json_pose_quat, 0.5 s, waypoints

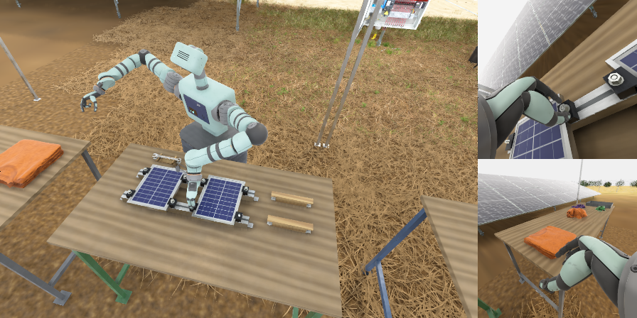R 517 -471 191, 49 50 -71, 71 -70 -1, 35, tips 13 7 105, 13 71 105, 5 36 62. L 485 388 78, 3 2 -100, -72 -69 -4, 12, tips 13 -22 105, 13 -57 106, 5 -37 62. Base. Camera 821 941 966, -54 -47 -70, -67 74 3
{"right": {"position": [0.517, -0.471, 0.191], "rotation": [0.149, -0.854, -0.358, -0.347], "gripper": 0.035, "thumb": [0.013, 0.007, 0.105], "index": [0.013, 0.071, 0.105], "middle": [0.005, 0.036, 0.062]}, "left": {"position": [0.485, 0.388, 0.078], "rotation": [0.017, -0.919, 0.393, -0.011], "gripper": 0.012, "thumb": [0.013, -0.022, 0.105], "index": [0.013, -0.057, 0.106], "middle": [0.005, -0.037, 0.062]}, "base": [0.000, 0.000, 0.000]}

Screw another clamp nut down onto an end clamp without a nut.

{"right": {"rotation": [0.148, -0.854, -0.358, -0.348], "index": [0.013, 0.072, 0.105], "middle": [0.005, 0.037, 0.062]}, "left": {"position": [0.484, 0.386, 0.078], "rotation": [0.021, -0.992, 0.126, -0.003], "gripper": 0.013, "thumb": [0.014, -0.022, 0.105], "middle": [0.005, -0.037, 0.063]}}
